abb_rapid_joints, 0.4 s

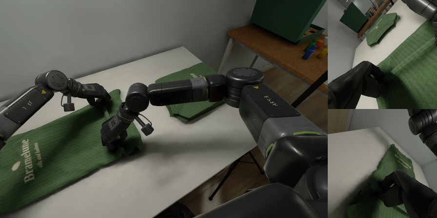R joints 75 27 -91 100 91 -49 -34, 384 37 22, 3 2 -100, -17 98 2, 2, tips 15 43 122, 21 59 125, 4 60 124, -13 56 122, -28 58 109. L joints 70 24 -72 63 -87 57 126, 594 73 21, 12 0 -99, -17 98 -2, 2, tips 17 -43 122, 21 -60 125, 4 -59 125, -13 -55 121, -28 -57 109. Torso joints 274. Base. Head -20 49. Camera 94 -27 557, 57 -23 -79, -34 -94 2
T_ROB_R: MoveAbsJ [74.7,26.7,-91.4,100.0,90.7,-49.2,-33.9], vmax, fine, tool0;
T_ROB_R: g_MoveTo 1.8;
T_ROB_R: Set_thumb [15.3,42.6,121.9];
T_ROB_R: Set_index [21.3,59.3,124.7];
T_ROB_R: Set_middle [3.5,59.5,124.4];
T_ROB_R: Set_ring [-12.9,56.2,122.3];
T_ROB_R: Set_little [-27.7,58.1,109.1];
T_ROB_L: MoveAbsJ [69.9,24.2,-71.8,63.0,-87.0,57.1,125.5], vmax, fine, tool0;
T_ROB_L: g_MoveTo 2.0;
T_ROB_L: Set_thumb [16.7,-42.5,122.1];
T_ROB_L: Set_index [21.5,-59.9,125.2];
T_ROB_L: Set_middle [3.9,-59.0,124.7];
T_ROB_L: Set_ring [-12.7,-55.1,121.5];
T_ROB_L: Set_little [-27.9,-56.7,109.1];
Set_torso [273.9];
Set_base [0.0,0.0,0.0];
Set_head [-20.2,48.8];

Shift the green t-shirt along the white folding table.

T_ROB_R: MoveAbsJ [77.7,26.6,-89.6,101.9,92.2,-52.2,-31.1], vmax, fine, tool0;
T_ROB_R: g_MoveTo 0.0;
T_ROB_R: Set_thumb [18.2,60.4,113.9];
T_ROB_R: Set_index [20.4,47.7,120.7];
T_ROB_R: Set_middle [4.2,54.0,122.4];
T_ROB_R: Set_ring [-12.8,55.4,122.0];
T_ROB_R: Set_little [-27.7,57.6,109.2];
T_ROB_L: MoveAbsJ [72.7,25.6,-71.6,65.9,-86.8,59.8,128.1], vmax, fine, tool0;
T_ROB_L: g_MoveTo 0.0;
T_ROB_L: Set_thumb [17.6,-60.6,114.0];
T_ROB_L: Set_index [20.4,-46.1,120.1];
T_ROB_L: Set_middle [4.1,-52.6,121.9];
T_ROB_L: Set_ring [-12.6,-54.8,121.5];
T_ROB_L: Set_little [-27.8,-56.1,109.1];
